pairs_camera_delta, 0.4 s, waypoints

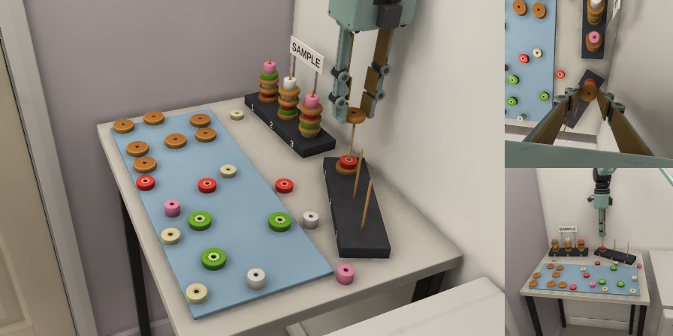R 188 -115 1004, -4 81 58, 92 -20 34, 46. Camera 659, 2 -81 -58

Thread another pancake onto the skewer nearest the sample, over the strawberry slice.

position x=+4 y=+1 z=+0 rotation rx=+0.1 ry=+0.5 rz=-0.6 grip=-1
